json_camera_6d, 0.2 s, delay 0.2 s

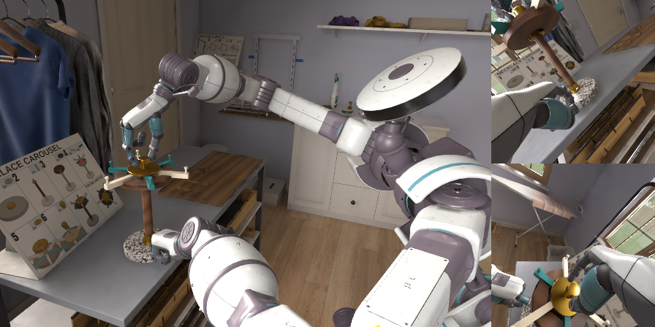R -277 -18 969, -5 93 37, -85 15 -50, 16, tips 10 33 154, 34 83 155, 9 55 88. L -219 288 977, -24 83 51, 75 49 -45, 0, tips 45 -96 117, 40 -136 149, 8 -50 80. Base. Camera 1469, 4 -93 -37
{"right": {"position": [-0.277, -0.018, 0.969], "rotation": [0.523, 0.337, -0.783, -0.851, 0.154, -0.503], "gripper": 0.016, "thumb": [0.010, 0.033, 0.154], "index": [0.034, 0.083, 0.155], "middle": [0.009, 0.055, 0.088]}, "left": {"position": [-0.219, 0.288, 0.977], "rotation": [0.622, -0.274, 0.733, 0.747, 0.489, -0.451], "gripper": 0.000, "thumb": [0.045, -0.096, 0.117], "index": [0.040, -0.136, 0.149], "middle": [0.008, -0.050, 0.080]}, "base": [0.000, 0.000, 0.000]}

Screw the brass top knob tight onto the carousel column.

{"right": {"position": [-0.279, -0.017, 0.969], "rotation": [0.523, 0.336, -0.783, -0.851, 0.155, -0.502], "gripper": 0.000, "thumb": [0.009, 0.052, 0.153], "index": [0.036, 0.065, 0.152], "middle": [0.009, 0.055, 0.087]}, "left": {"position": [-0.218, 0.299, 0.979], "rotation": [0.622, -0.267, 0.736, 0.756, 0.452, -0.475], "gripper": 0.000, "thumb": [0.045, -0.095, 0.118], "index": [0.039, -0.123, 0.154], "middle": [0.008, -0.050, 0.080]}, "base": [0.000, 0.000, 0.000]}
